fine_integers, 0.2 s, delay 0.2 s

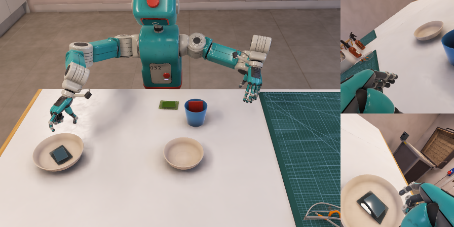R 548 -256 888, 32 8 -94, 71 -68 19, 40, tips 10 -3 76, 10 65 77, 4 29 49, -7 27 43, -14 25 38. L 380 300 893, 3 -34 -94, -100 -9 0, 63, tips 10 8 81, 14 -69 82, 3 -70 83, -8 -70 80, -19 -69 68. Camera 1207 111 1501, -76 -5 -65, -4 100 -3
54767,-25645,88807,27775,12332,5155,3969,1040,-293,7613,987,6477,7710,404,2854,4852,-666,2689,4254,-1431,2524,3830,38008,30034,89313,21281,-19428,3768,6340,995,758,8135,1392,-6943,8211,262,-6973,8270,-828,-7024,8021,-1855,-6865,6761

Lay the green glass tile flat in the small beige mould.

51480,-24966,91719,28295,12427,4843,3968,1045,-309,7617,1001,6472,7636,405,2859,4849,-672,2706,4243,-1406,2534,3830,38010,30032,89326,21281,-19424,3768,6340,992,756,8135,1394,-6941,8211,261,-6972,8271,-831,-7024,8021,-1857,-6864,6761
